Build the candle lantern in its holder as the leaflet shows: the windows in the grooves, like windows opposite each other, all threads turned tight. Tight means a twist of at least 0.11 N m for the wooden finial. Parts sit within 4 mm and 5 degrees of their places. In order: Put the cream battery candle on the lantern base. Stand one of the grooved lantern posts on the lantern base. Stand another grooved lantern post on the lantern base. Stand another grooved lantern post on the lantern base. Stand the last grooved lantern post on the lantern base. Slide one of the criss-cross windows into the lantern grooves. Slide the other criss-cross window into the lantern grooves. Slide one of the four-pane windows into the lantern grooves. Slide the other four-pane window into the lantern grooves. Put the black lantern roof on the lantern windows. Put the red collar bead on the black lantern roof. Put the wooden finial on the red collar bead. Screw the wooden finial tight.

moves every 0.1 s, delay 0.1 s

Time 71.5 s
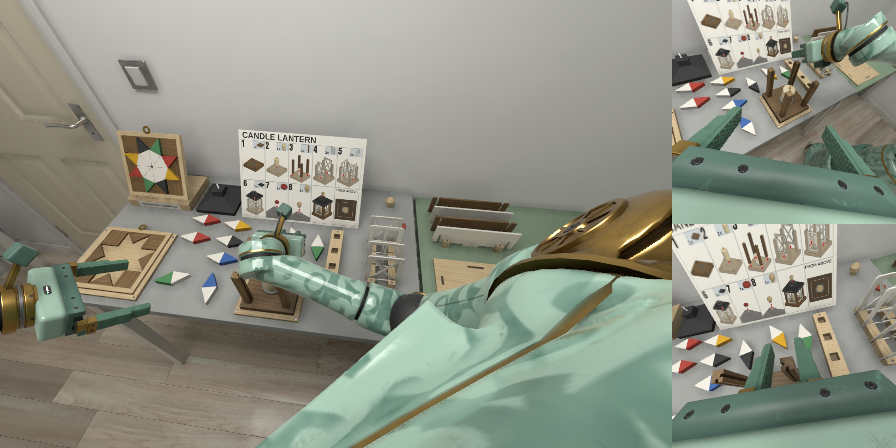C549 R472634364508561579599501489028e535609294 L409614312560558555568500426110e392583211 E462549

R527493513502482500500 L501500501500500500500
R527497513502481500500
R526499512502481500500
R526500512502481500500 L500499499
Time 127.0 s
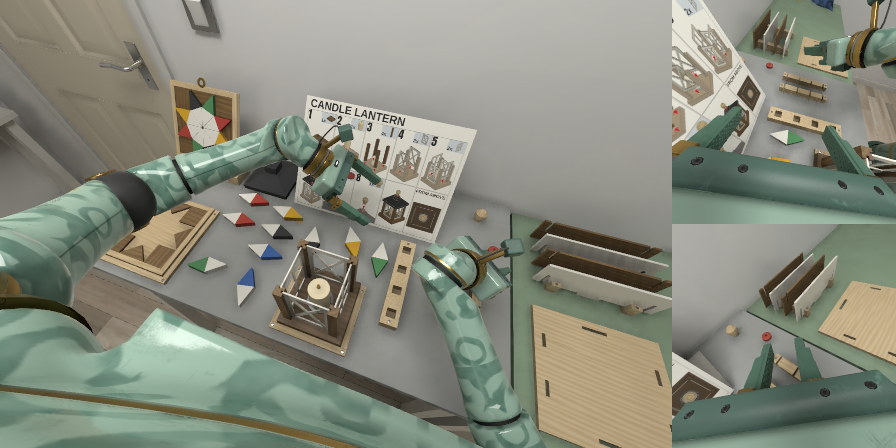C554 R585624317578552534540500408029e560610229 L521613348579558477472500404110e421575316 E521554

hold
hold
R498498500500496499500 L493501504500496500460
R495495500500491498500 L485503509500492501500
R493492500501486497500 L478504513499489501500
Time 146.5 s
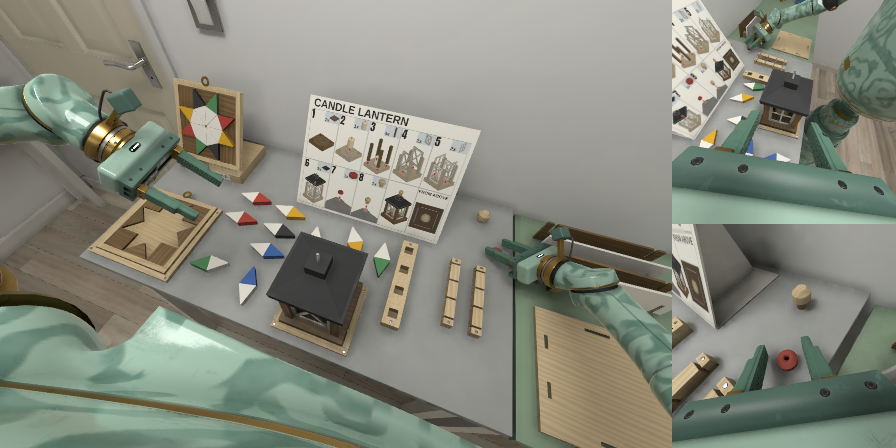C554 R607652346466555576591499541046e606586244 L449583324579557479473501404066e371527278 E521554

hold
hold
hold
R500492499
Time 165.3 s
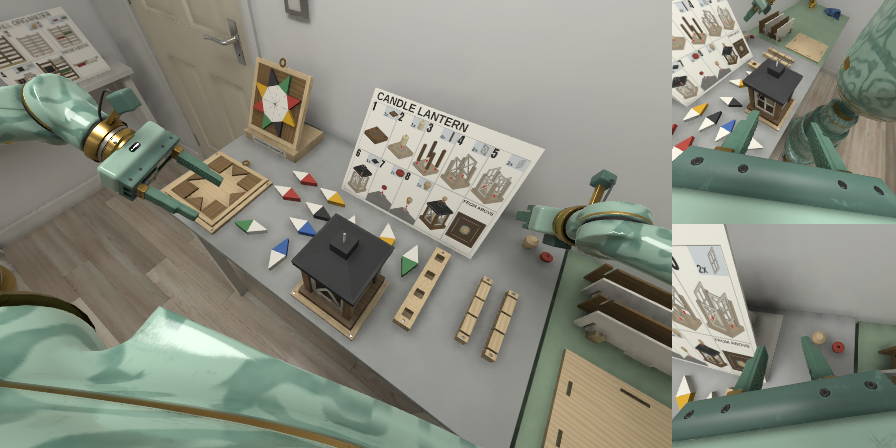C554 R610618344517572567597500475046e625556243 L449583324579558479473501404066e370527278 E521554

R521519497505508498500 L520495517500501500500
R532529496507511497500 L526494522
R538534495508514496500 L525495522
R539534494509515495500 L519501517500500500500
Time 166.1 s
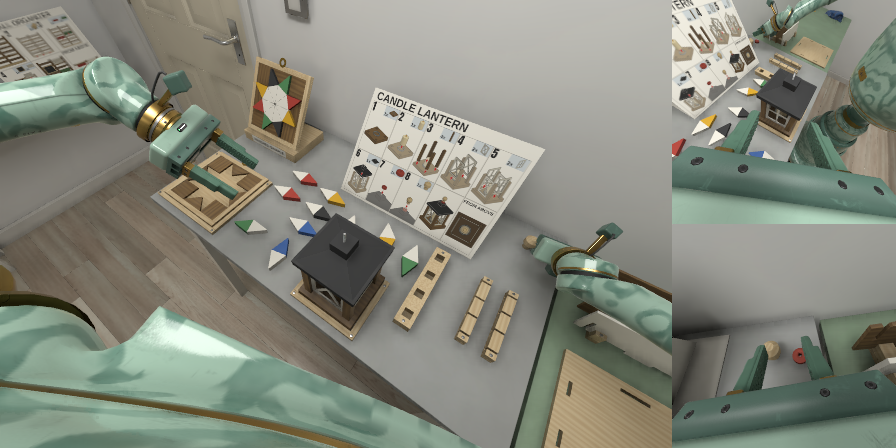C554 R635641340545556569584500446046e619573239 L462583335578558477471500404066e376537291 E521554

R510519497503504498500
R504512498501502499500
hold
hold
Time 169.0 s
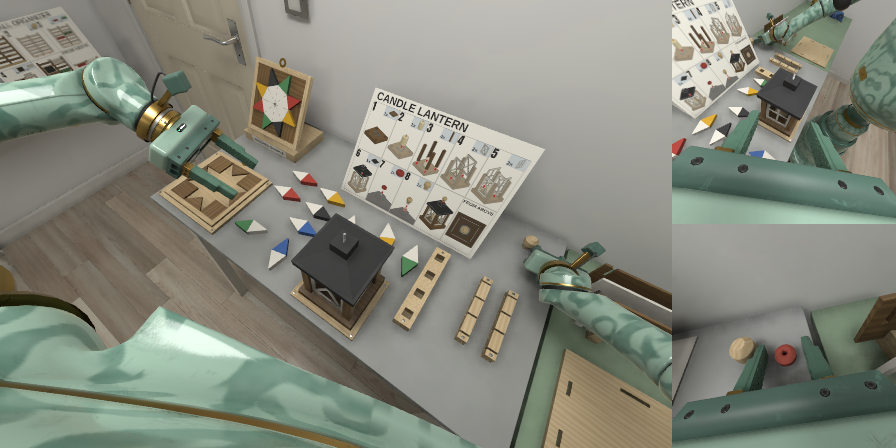C554 R640654341550553569581500441046e608582245 L462583335578558477472500404066e376537291 E521554

R500499500500500500460
R500500500500500500469
hold
hold
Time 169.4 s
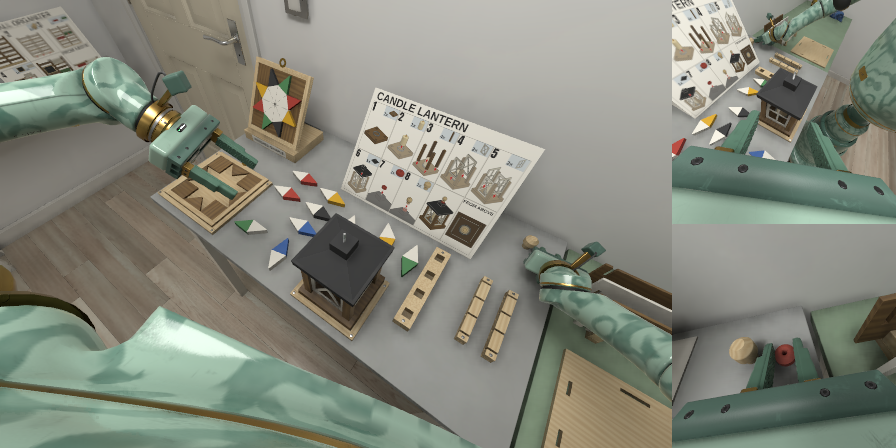C554 R641654341550553569581500441025e608582245 L462583335578558477472500404066e376537291 E521554

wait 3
R499494498
R497483496
R494471492
R490463485
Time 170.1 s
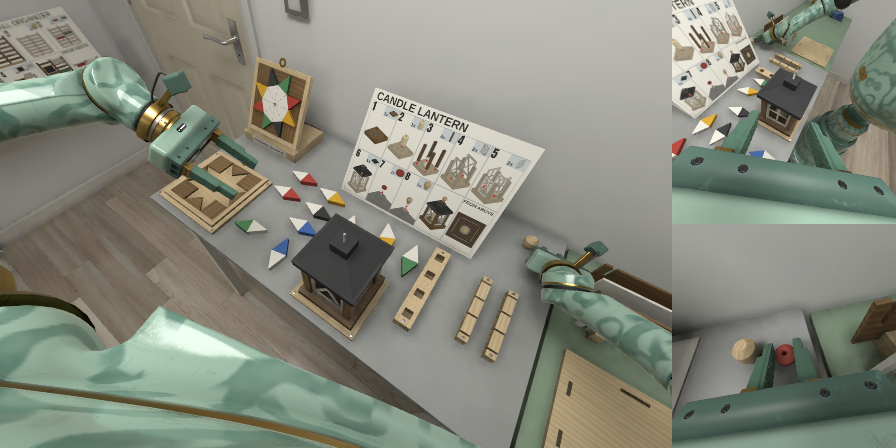C554 R640651340550553568581500441025e611581243 L462583335578558477472500404066e376537291 E521554

R485459480
R479458479500498500500
R473461480500495500500
R465467482500492500500e515483480
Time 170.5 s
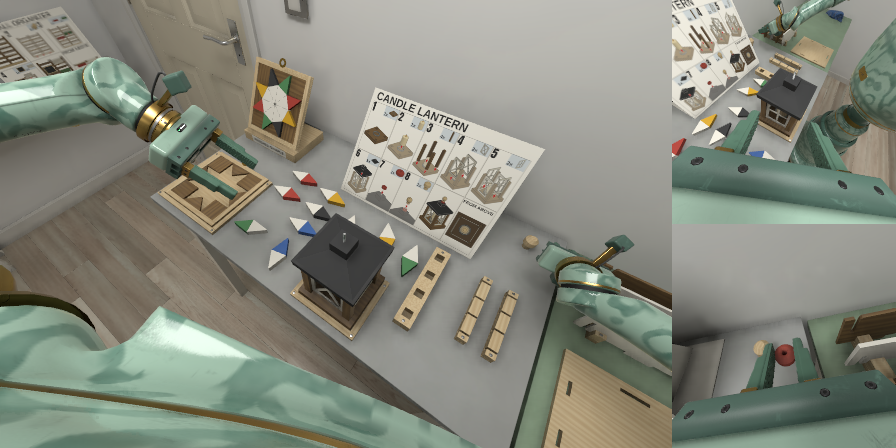C554 R634635333549553569581500442025e621574232 L462583335578557477472500404066e375537291 E521554

R457472484501489500500
R451477486501486500500
R447481487500484501500
R445483488500483501500
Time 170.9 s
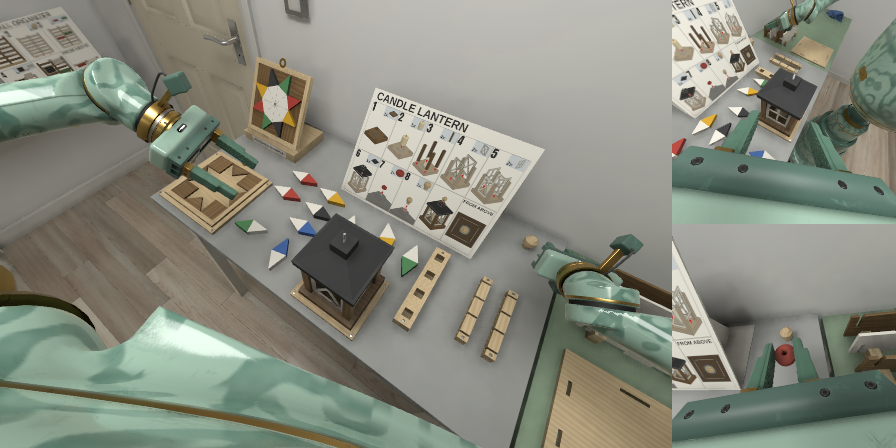C554 R616623326538552576589500455025e626568224 L462583335578558477472500404066e376537291 E521554

R444483489500483500500
R444483488500483500500
R445483488500483500500
R444484489500483501500
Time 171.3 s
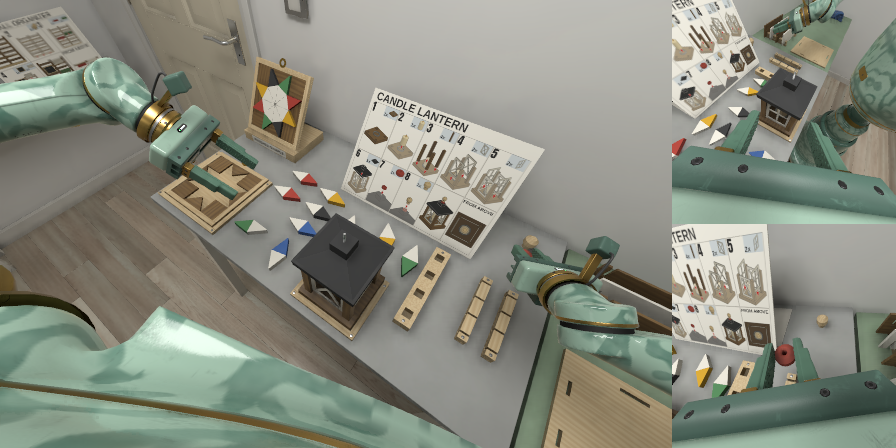C554 R593616321519553583597499478025e627567222 L462583335578558477472500404066e376537291 E521554

R443483491500483501500
R442483494500482501500
R442483497500482500500e494501524
R442483501501483500500
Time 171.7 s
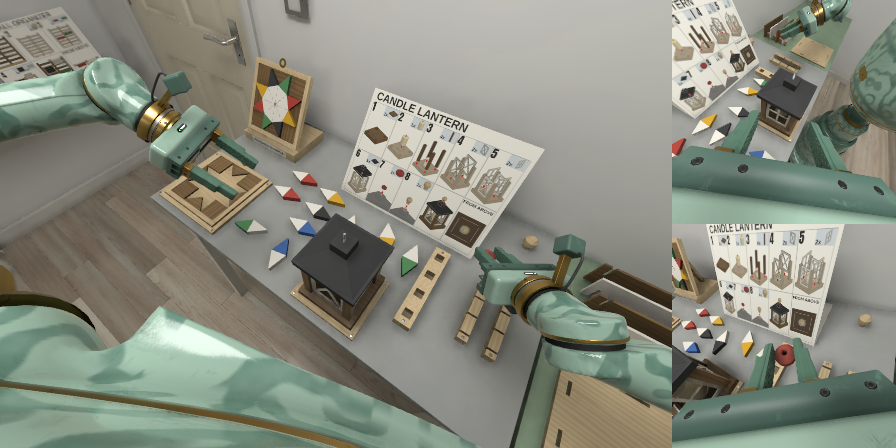C554 R569609317498553585600500502025e626568226 L462583335578558477472500404066e376537291 E521554

R443484503500483500500
R443484504500483501500
R443483504500483501500
R443483504500483500500
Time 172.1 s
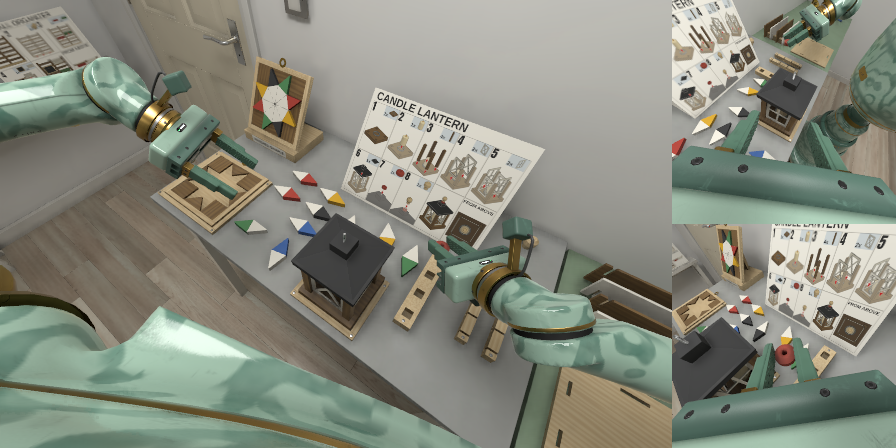C554 R545602318478553582596500526025e621569239 L462583335578558477472500404066e376537291 E521554

R444484504500484500500
R447485504500485501500
R452486503500486501500
R459487503500487500500
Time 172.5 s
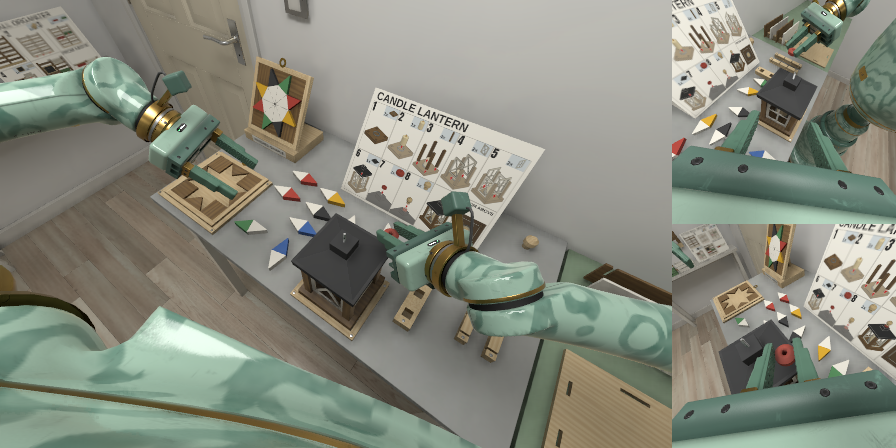C554 R521595320459553575588500548025e612568255 L462583335578558477472500404066e376537291 E521554

R466491502500489500500
R475497501500492500500
R485501501500496500500
R493501500500498500500
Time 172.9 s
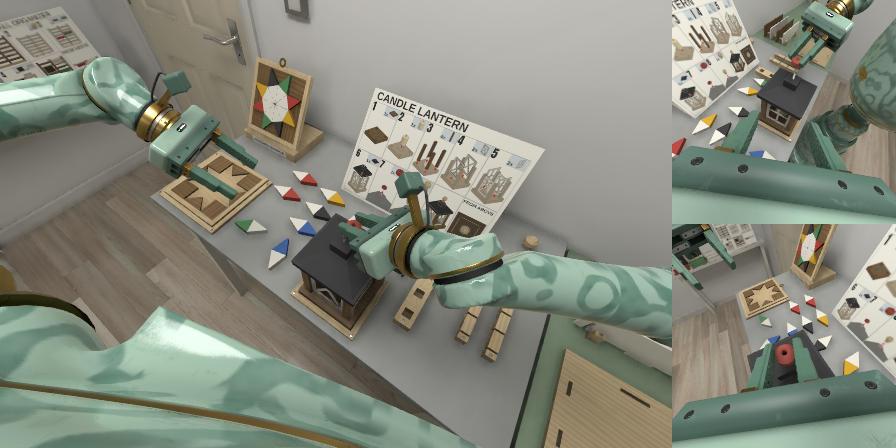C554 R506592321448553567579500561025e604564265 L462583335578558477472500404066e376537291 E521554

hold
hold
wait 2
R500501500
R499503500
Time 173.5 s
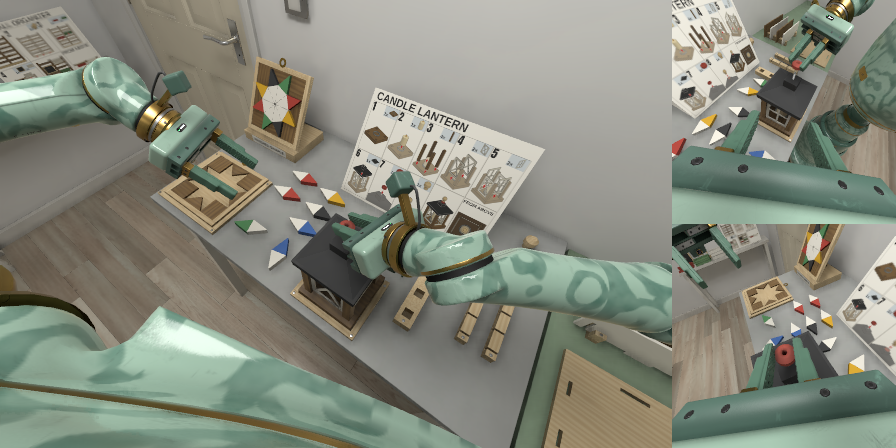C554 R504592321447553566578500563025e603564266 L462583335578558477472500404066e376537291 E521554

R498504500501501500500
R498504500
R499504499
R500503499
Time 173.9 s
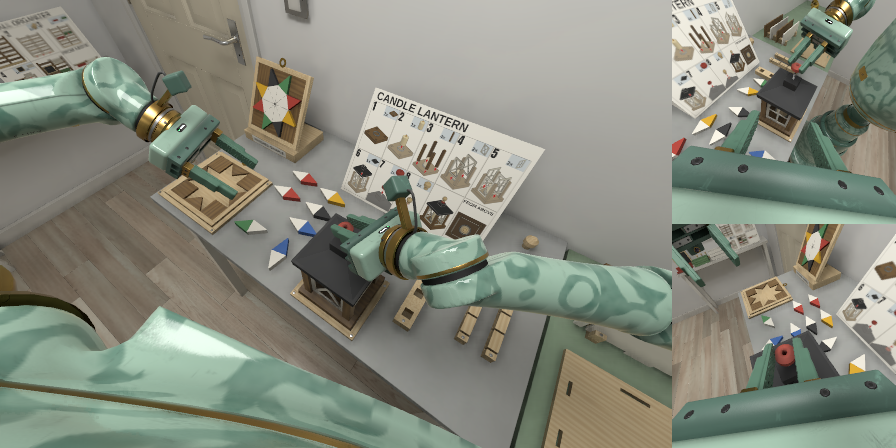C554 R503594321447552567578499562025e602566266 L462583335578558477472500404066e376537291 E521554

R500503500
R500502500
R500502500
R500503499
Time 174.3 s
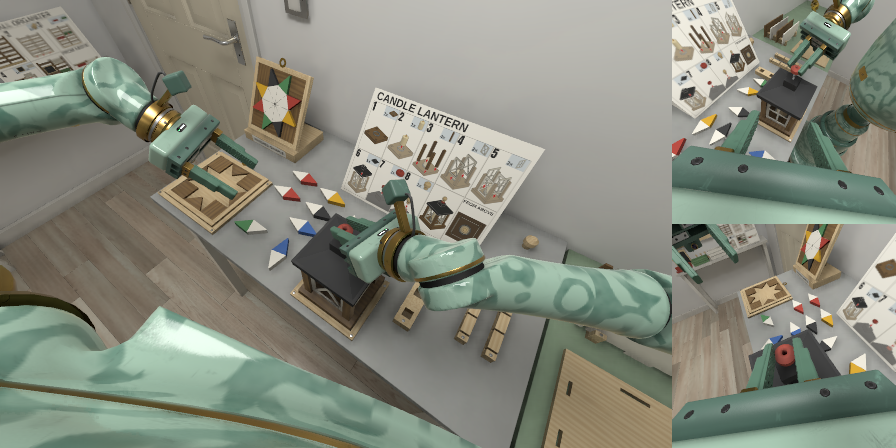C554 R503595321447552567578499562025e602567266 L462583335578558477472500404066e376537291 E521554

R500504499
R500504500
R500504500
R500505499
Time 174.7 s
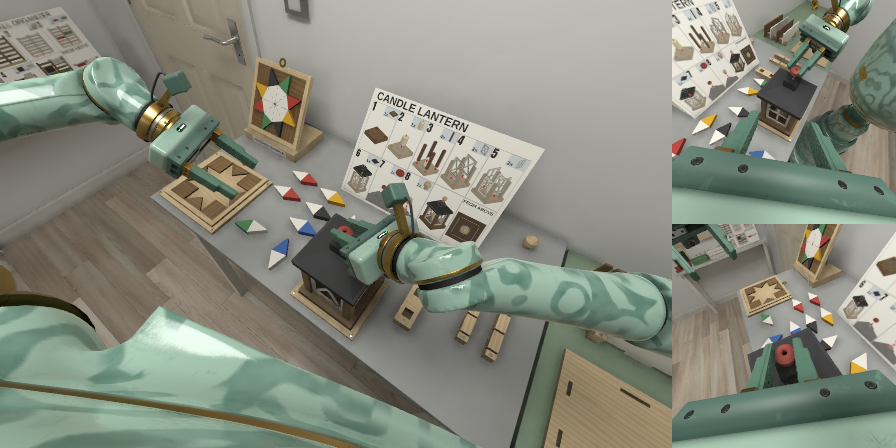C554 R503597321448552567578499562025e602568265 L462583335578558477472500404066e376537291 E521554

R500505499
R500505499
R500505500
R500505500
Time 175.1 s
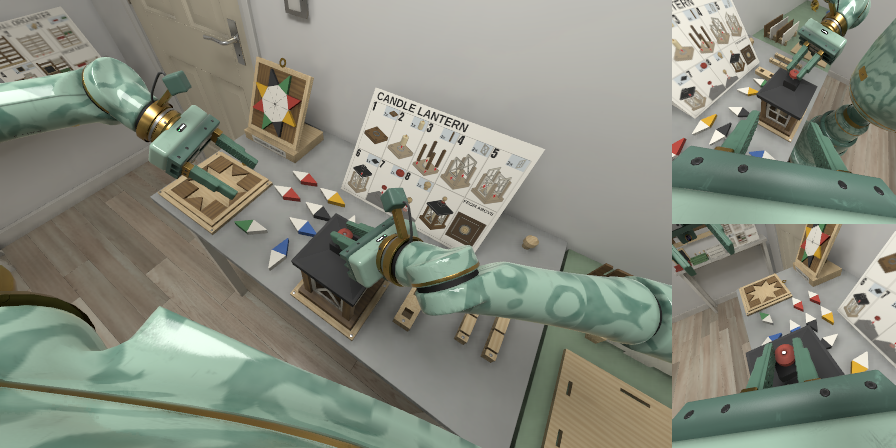C554 R503599321447552567578499562025e602569264 L462583335578558477472500404066e376537291 E521554

R500504500
R500503499
hold
hold
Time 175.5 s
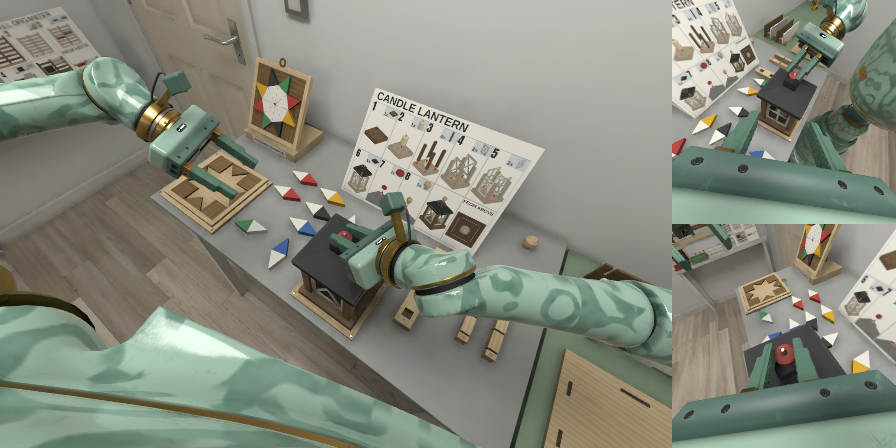C554 R503601321447552567578499562025e602570264 L462583335578558477472500404066e376537291 E521554

hold
R500501500500500500527
hold
hold
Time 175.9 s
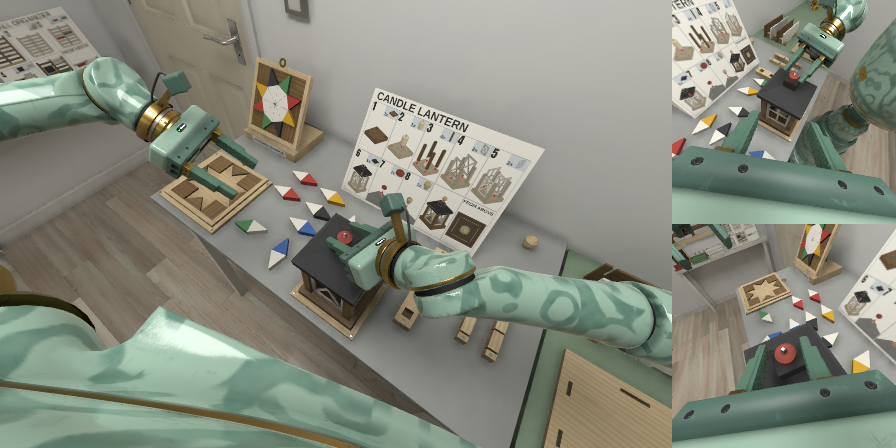C554 R503601321447552567578499562052e602570264 L462583335578558477472500404066e376537291 E521554

R500497499 L500499500
R501487498
R505476496
R515476485499500500500
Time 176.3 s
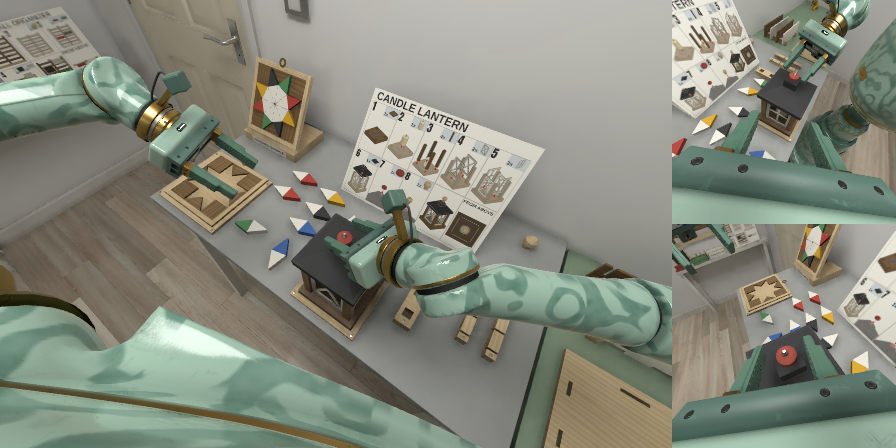C554 R504598320447552567578499562052e602569264 L462583336578558477472500404066e376537291 E521554

R528484476499501500500
R541496481500506500500
R549507494500511500500
R552516506499514500500
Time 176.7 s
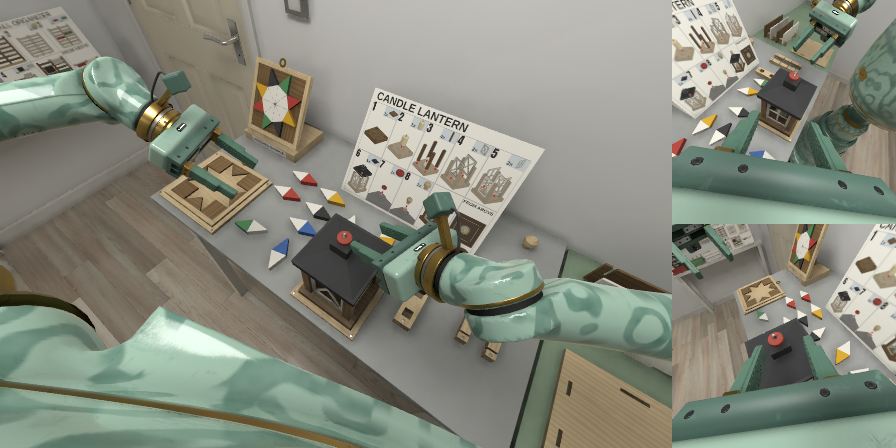C554 R517593313451552570582499558052e612564258 L462583336579557477472500404066e375537291 E521554

R553520513499516500500
R553522517500517500500 L500500500
R552523518500517499500
R552523518500517499500
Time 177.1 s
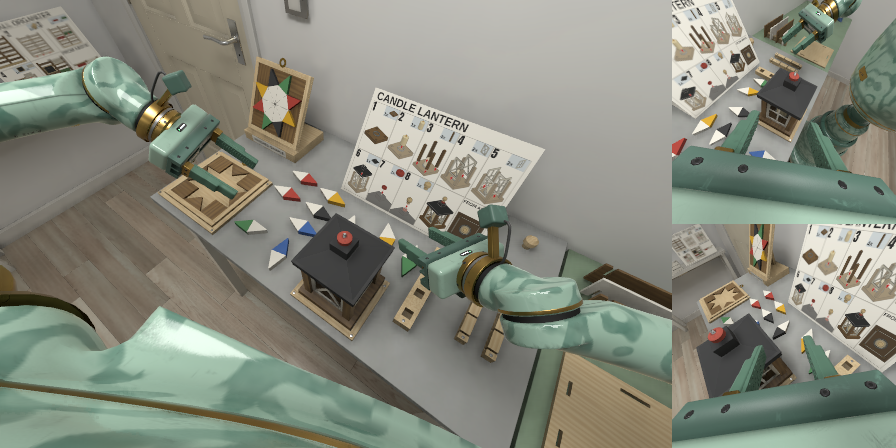C554 R540601319468553579593500537052e620566244 L462583336578558477472500404066e376537291 E521554

R552522518500517500500
R552522518500517500500
R552522517500517499500
R552522517500517499500
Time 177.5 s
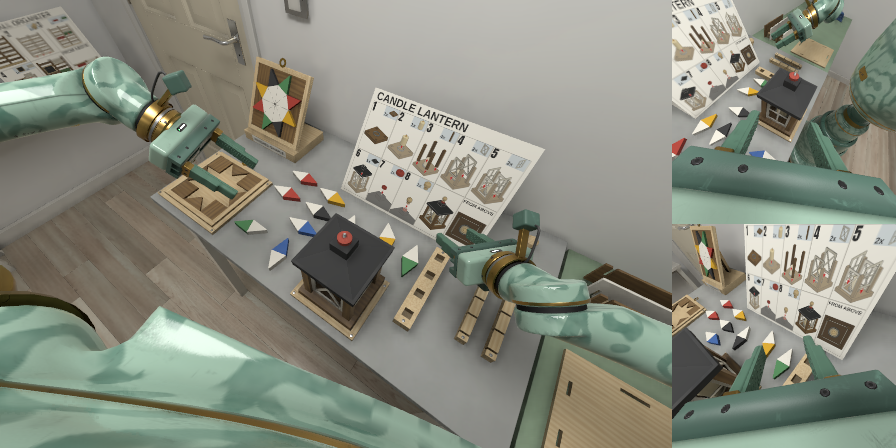C554 R562611327488553584599500514052e623568236 L462583336578558477472500404066e376537291 E521554

R552522517500517500500
R552522517500517500500
R552522517500517499500
R552523516500517499500
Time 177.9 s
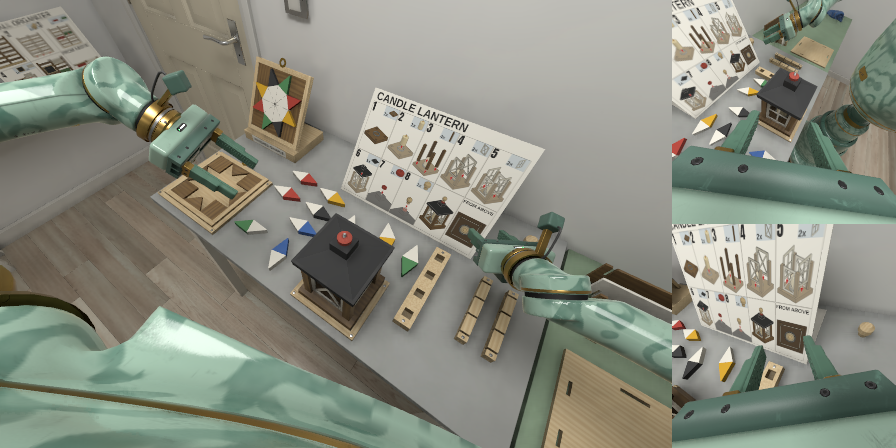C554 R584620335509553584599500489052e622571234 L462583336578558477472500404066e376537291 E521554

R551522516500517500500
R551522516500518500500
R551521516500517500500
R548520515500516500500
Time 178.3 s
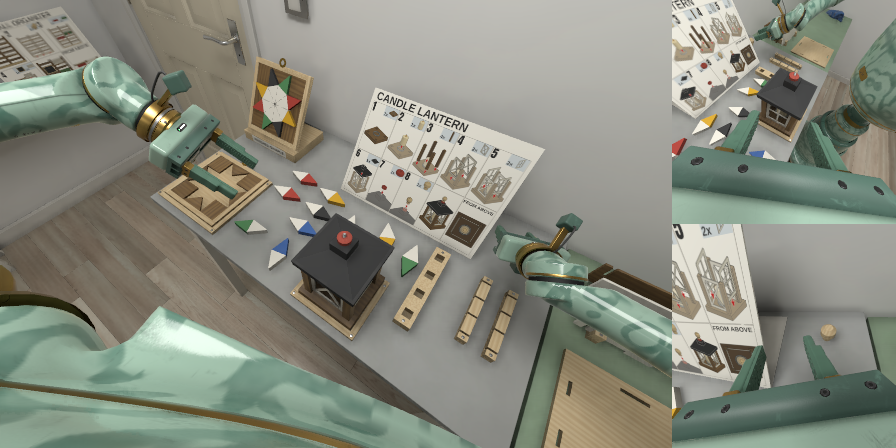C554 R606630342530553579594500465052e619574236 L462583336578558477472500404066e376537291 E521554

R545519514500515499500
R539517512500514499500
R533515511500512500500
R522515507500508500500
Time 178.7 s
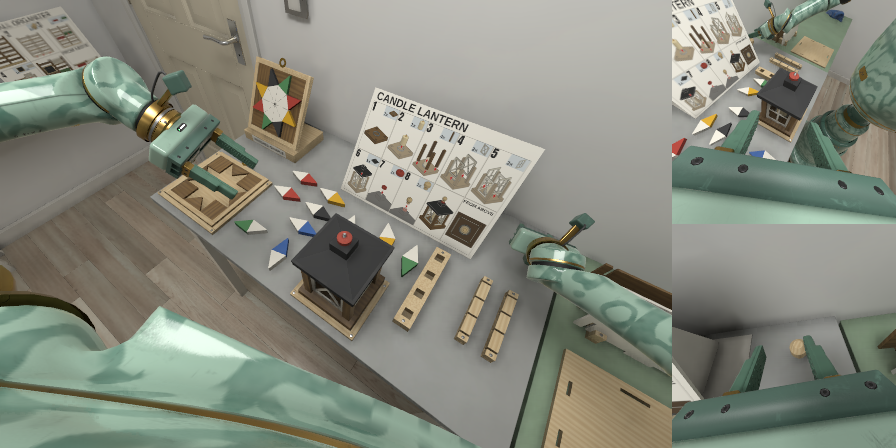C554 R625638347546553571584500446052e613578243 L462583336578558477472500404066e376537291 E521554

R512514504500504500500
R504509502
hold
hold
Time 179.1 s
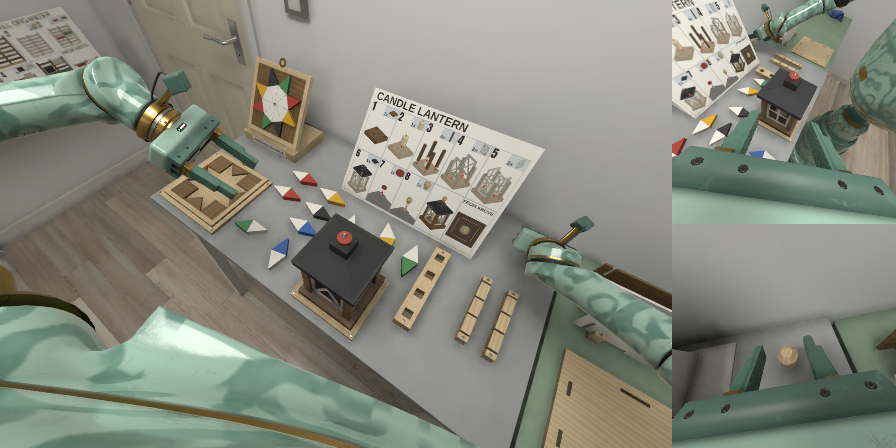C554 R630643349550554568581500441052e609580247 L462583336578558477472500404066e376537291 E521554

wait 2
R500500500
R501502501
R502503502
R502503503
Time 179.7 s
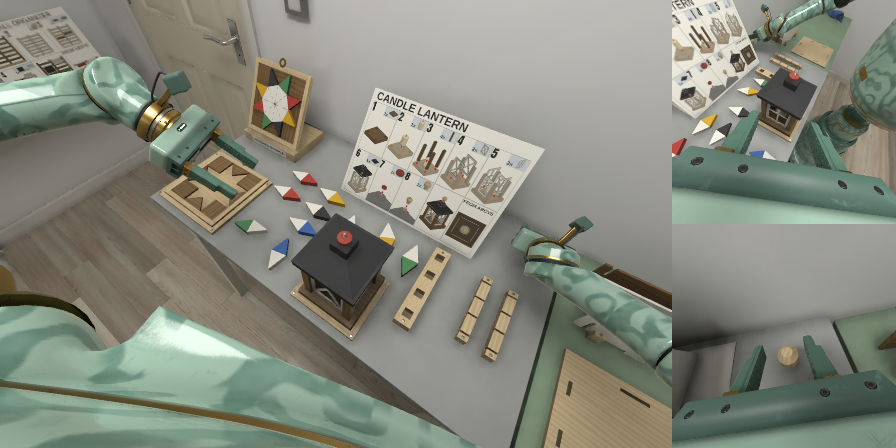C554 R630644349550554568581500441052e608580248 L462583336578558477472500404066e376537291 E521554

R502504502500501500500
R502504502
R502504502
R502504502501500499500
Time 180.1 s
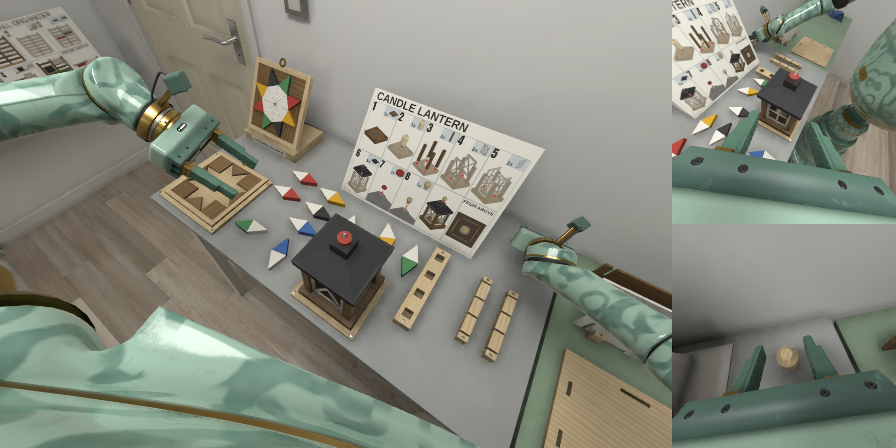C554 R631646350550554568580500441052e607581249 L462583336578558477472500404066e376537291 E521554

R501505501
R501506501
R501505501
R501505501
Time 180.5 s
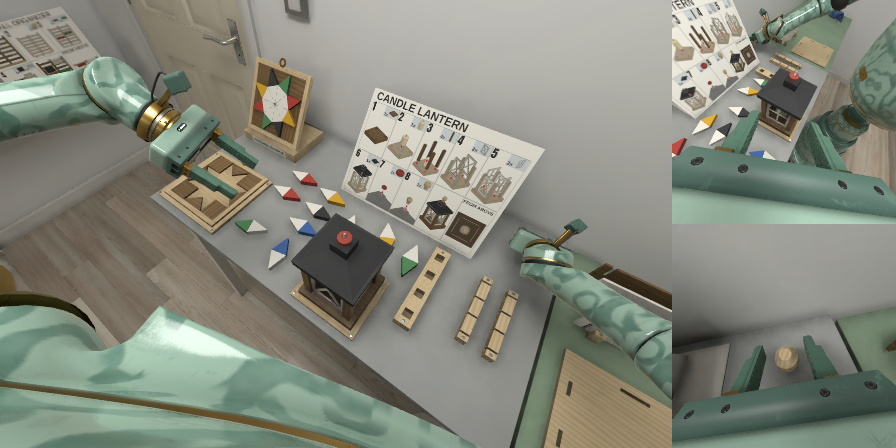C554 R632648351551553568581500441052e604582251 L462583336578558477472500404066e376537291 E521554

R501505500
R500505500
R500505500
R500505500
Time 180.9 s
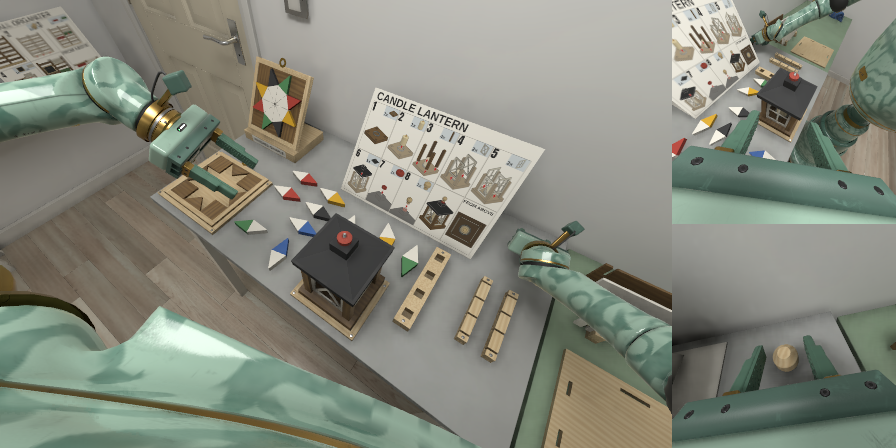C554 R632650351551553568581500441052e602582252 L462583336578558477472500404066e376537291 E521554

R500505500
R500503499
hold
hold
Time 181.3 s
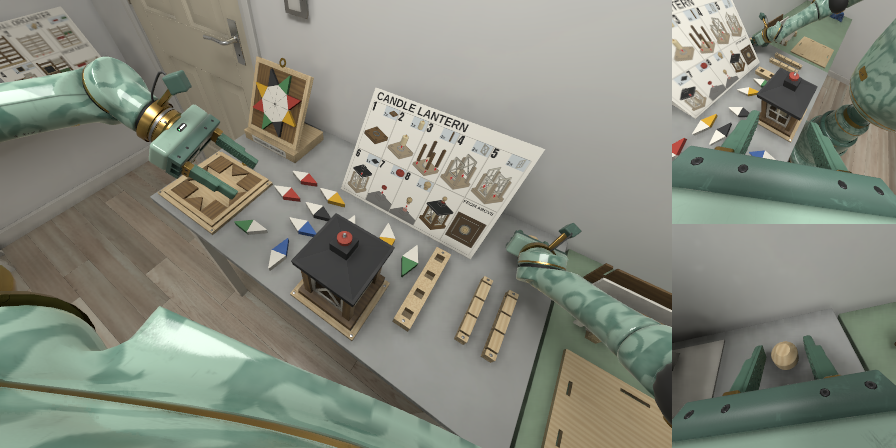C554 R632652351551553568581500441052e600583253 L462583336578558477472500404066e376537291 E521554

R500499500500500500460
R500499500500500500460
R500500500500500500466
hold
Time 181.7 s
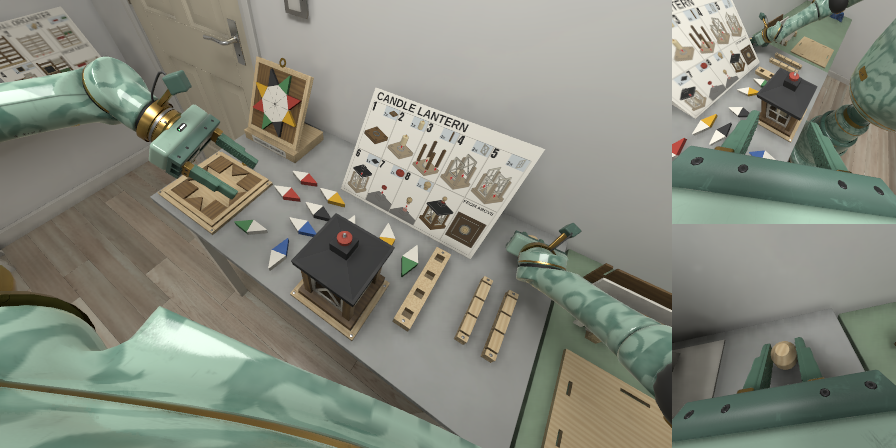C554 R632652351551553568581500441030e600583253 L462583336578558477472500404066e376537291 E521554

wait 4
R500499499
R496492498500499500500
R490481496500497500500
R480474493500494500500
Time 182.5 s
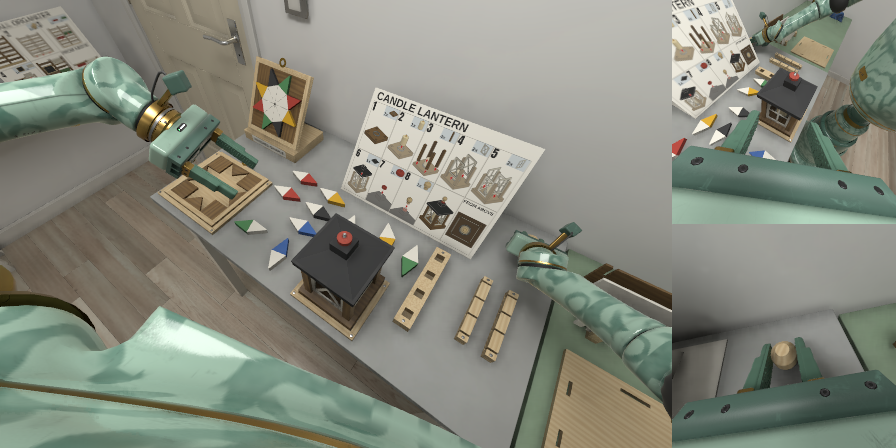C554 R631650351550553569581500442030e602583252 L462583336578558477472500404066e376537291 E521554

R469471489500490500500
R462470487500488501500
R460469486500488501500
R459468486500487500500
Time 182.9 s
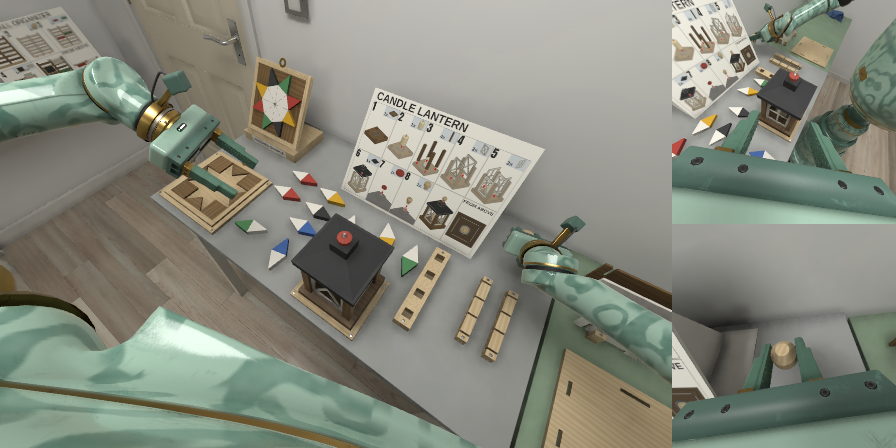C554 R618638346539553575589500454030e612579243 L462583336578557477472500404066e376537291 E521554

R458468486500487500500
R457468486500487500500
R457469486500487500500e512485492
R458469486500487501500
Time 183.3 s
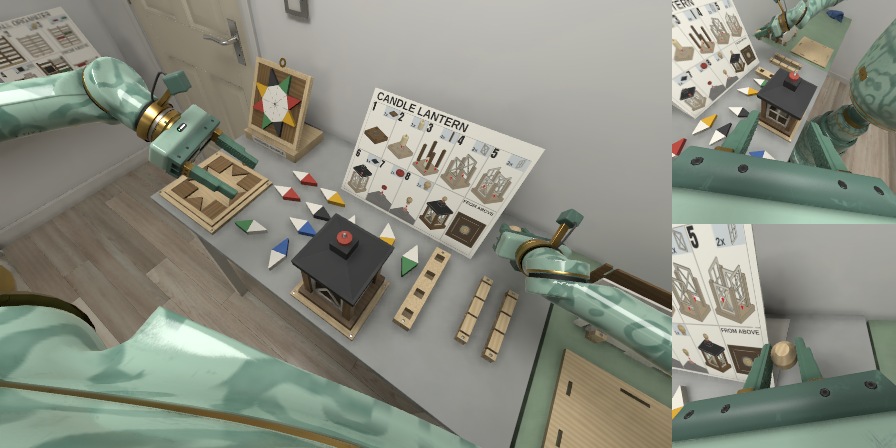C554 R600624340525553581596499471030e619574236 L462583336578557477472500404066e376537291 E521554

R458468486500487501500
R458468485500487500500
R457468485501487500500
R458468485501487501500
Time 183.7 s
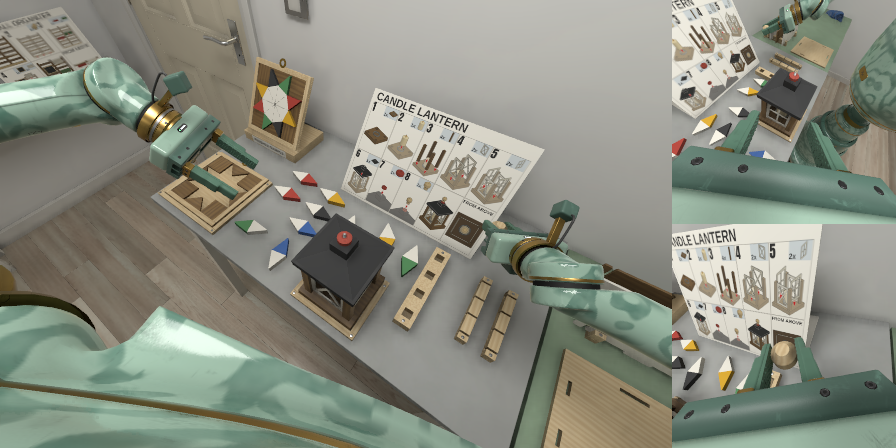C554 R582611334510553584599499489030e623569234 L462583336578558477472500404066e376537291 E521554

R458468485500487501500
R457469486500486500500
R455470486500486500500
R453473487500486500500
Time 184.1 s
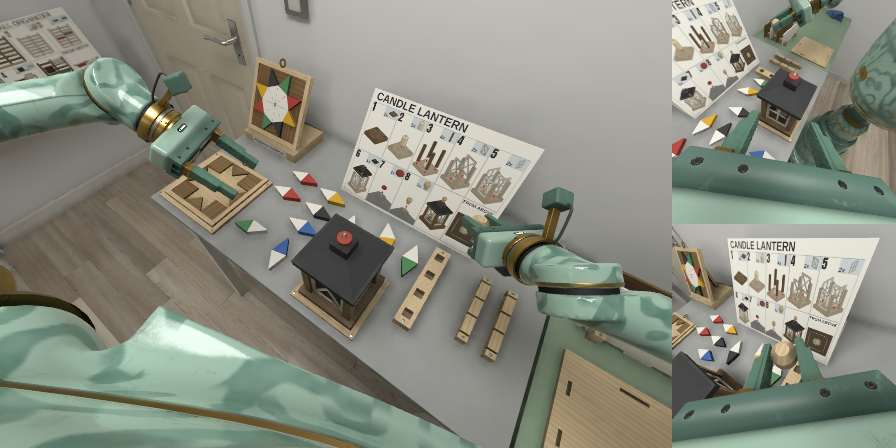C554 R564598327493553585600500508030e625565236 L462583336578558477472500404066e376537291 E521554

R451477489500486500500
R448482492500485500500
R447488494500484501500
R445492496500484501500
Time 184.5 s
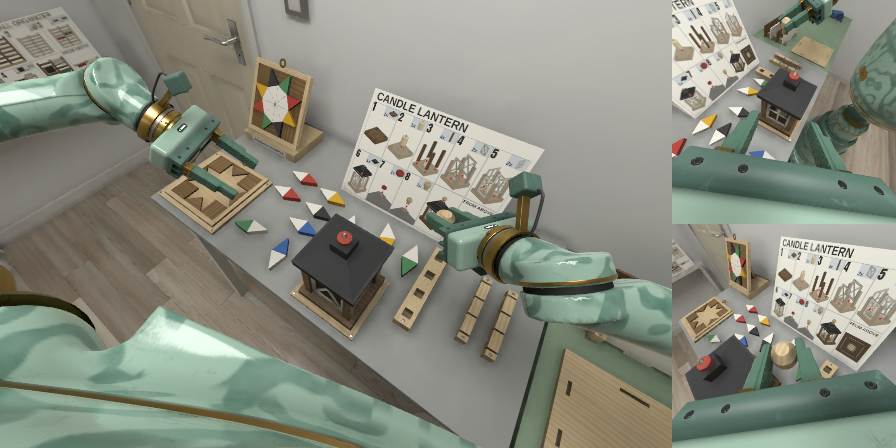C554 R543589323476553582596499529030e621564244 L462583336578558477472500404066e376537291 E521554

R445496497500485500500
R447498498500485500500
R451500499500486501500
R457500499500488501500
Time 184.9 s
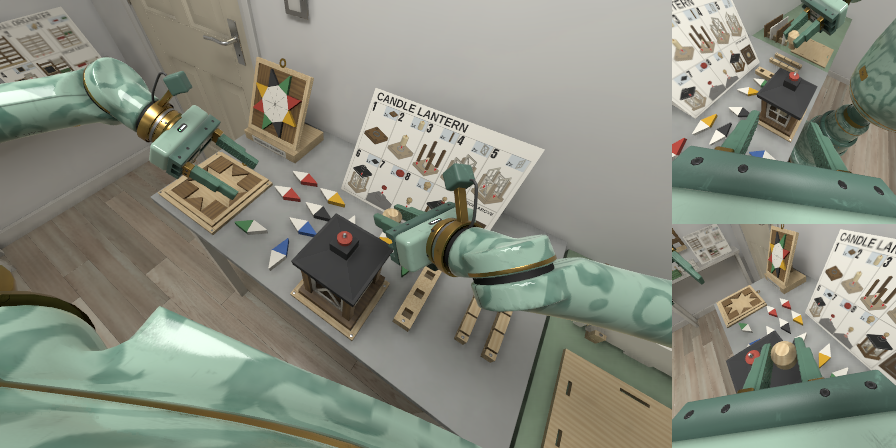C554 R520588322458553574587500549030e612564257 L462583336578558477472500404066e376537291 E521554

R463500498500489500500
R471502498500491500500
R479505499500494500500
R489505500500497501500
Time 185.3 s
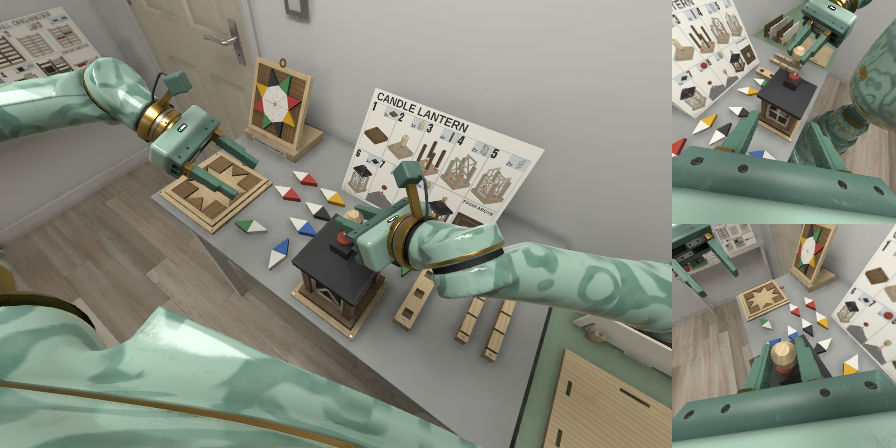C554 R505589322448553567579500561030e604564266 L462583336578558477472500404066e376537291 E521554

R496502500
R500500499
hold
hold
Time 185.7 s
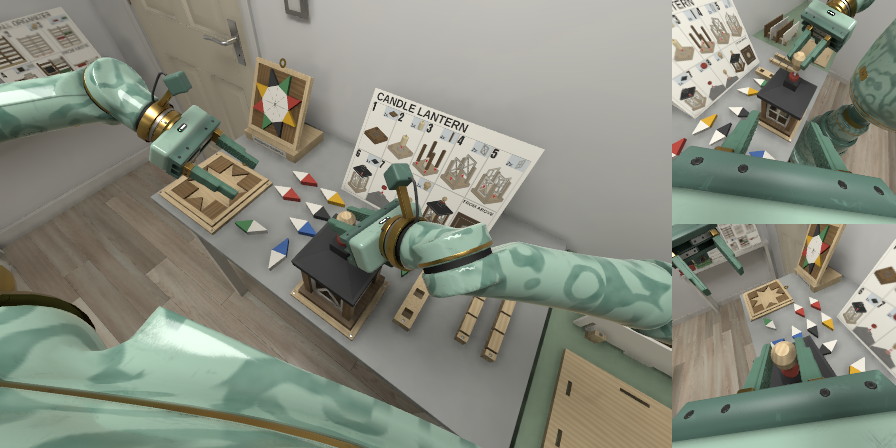C554 R503590322447553566578500562030e602565267 L462583336578558477472500404066e376537291 E521554

hold
R500500499
R499502499501500499500
R499504499
R499505499501500499500
R500505499501500499500
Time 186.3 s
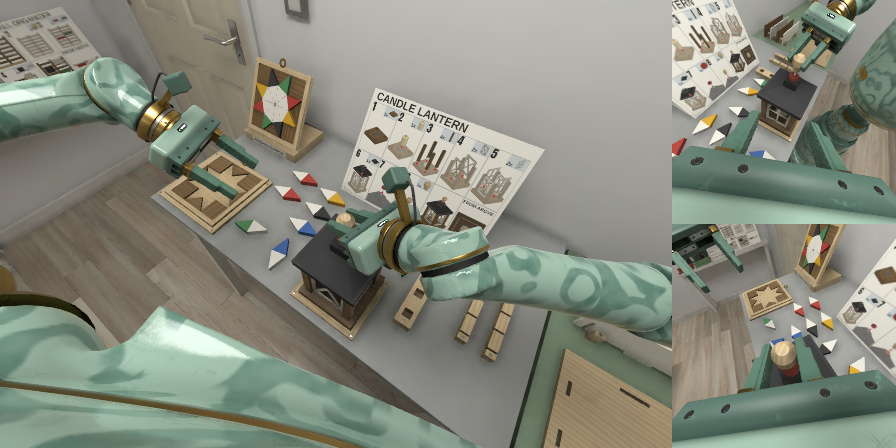C554 R503591322447553567578499562030e602566267 L462583336578558477472500404066e376537291 E521554

R500504499
R500503500
R500502500
R500502500
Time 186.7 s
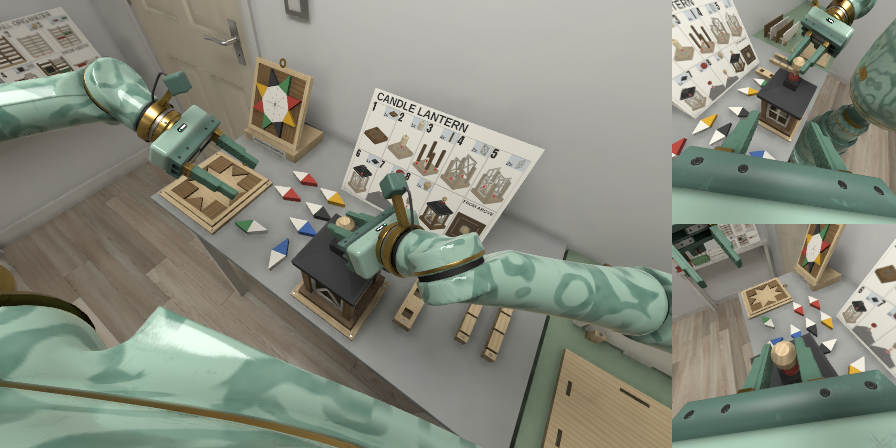C554 R503593322448552567578498562030e601567266 L462583336578558477472500404066e376537291 E521554

R500502500
R500502500
R500502499
hold
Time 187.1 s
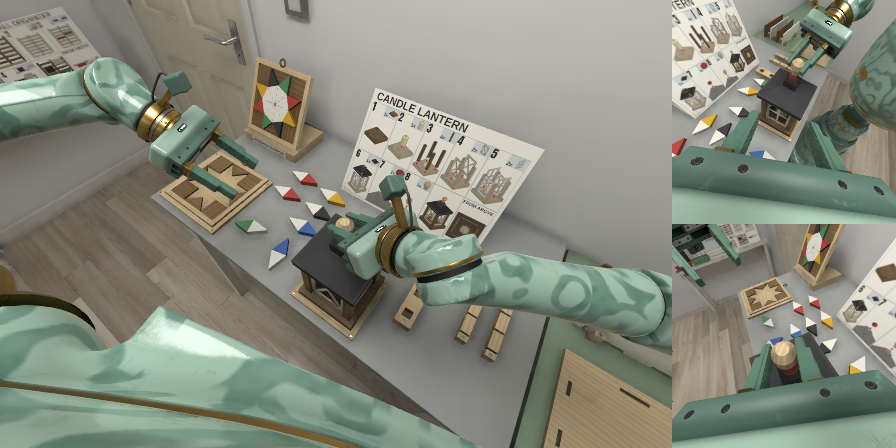C554 R503594322448552567578498562030e601568266 L462583336578558477472500404066e376537291 E521554

hold
R500501500500500500528 L503500500498497500488
L507499501496493501500
L510499501494490502500
R500498499 L511499501493488502500
